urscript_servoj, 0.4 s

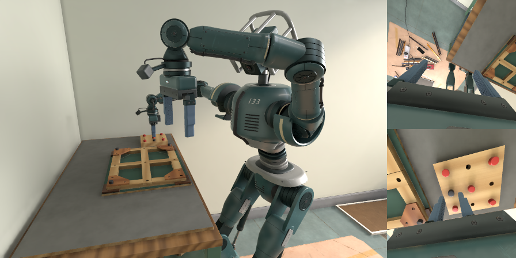R joints 66 102 -76 90 -85 80 4, 298 -614 81, 0 0 -100, -26 -97 0, 32. L joints 137 29 -124 68 -51 99 -151, 511 234 366, 0 0 -100, 0 -100 0, 110. Torso joints 380. Base. Camera 752 777 529, -44 -85 -28, -88 47 -1
servoj([1.1504, 1.7765, -1.3270, 1.5758, -1.4854, 1.4001, 0.0651]) # right
rq_move(180) # right
servoj([2.3972, 0.5071, -2.1699, 1.1829, -0.8817, 1.7328, -2.6277]) # left
rq_move(0) # left
set_torso([0.380])
set_base([0.000, 0.000, 0.0000])

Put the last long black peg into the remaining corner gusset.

servoj([1.1281, 1.7689, -1.3582, 1.5769, -1.4843, 1.3463, 0.0700]) # right
set_base([0.000, 0.000, 0.0001])
